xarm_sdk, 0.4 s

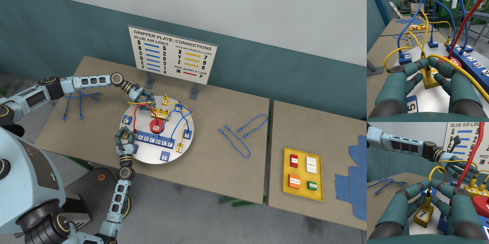R 443 45 938, 45 89 1, 88 -45 11, 0, tips 18 -2 130, 19 12 130, -19 11 130, -19 -11 130. L 638 80 955, 39 -86 -32, -91 -41 0, 0, tips 19 7 129, 19 -5 128, -19 -17 131, -19 21 131. Base. Camera 390 -414 1939, 30 29 -91, 80 -60 7
right.set_servo_cartesian([442.5, 45.5, 938.0, 85.6, -83.6, 157.3])
right.set_gripper_position(0)
right.move_thumb(18.3, -2.5, 130.1)
right.move_index(18.6, 12.2, 130.3)
right.move_middle(-18.6, 11.5, 129.9)
right.move_ring(-18.6, -11.2, 129.5)
left.set_servo_cartesian([638.1, 80.3, 955.4, 179.5, -71.2, -65.4])
left.set_gripper_position(0)
left.move_thumb(18.5, 7.2, 128.8)
left.move_index(18.6, -5.0, 127.7)
left.move_middle(-18.6, -17.5, 131.1)
left.move_ring(-18.6, 20.7, 131.3)
base.move(0.0, 0.0, 0.0)

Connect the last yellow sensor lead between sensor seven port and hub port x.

right.set_servo_cartesian([442.7, 45.6, 935.8, 86.6, -83.8, 156.3])
right.set_gripper_position(2)
right.move_thumb(18.3, 18.2, 117.2)
right.move_index(18.6, -19.0, 110.7)
right.move_middle(-18.6, -18.8, 111.4)
right.move_ring(-18.6, 18.3, 111.1)
left.set_servo_cartesian([637.9, 80.5, 946.4, 179.3, -71.1, -65.2])
left.move_thumb(18.5, -7.7, 121.3)
left.move_index(18.6, 18.4, 112.2)
left.move_middle(-18.6, -17.9, 131.2)
left.move_ring(-18.6, 20.8, 131.3)
base.move(0.0, 0.2, 0.0)
